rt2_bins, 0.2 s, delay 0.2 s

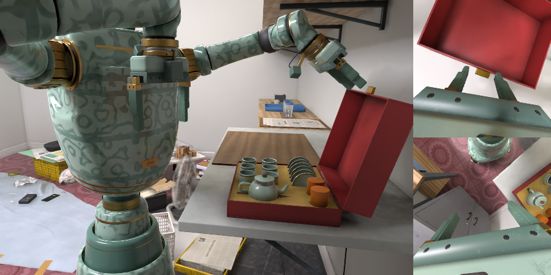R 384 -156 260, 0 0 -100, 0 100 0, 110. L 631 276 323, 67 36 -65, -57 81 -13, 58. Base. Camera 823 -562 362, -61 76 -23, 78 63 1

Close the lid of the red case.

0 128 128 128 128 128 128 0 129 130 132 139 125 123 121 128 128 128
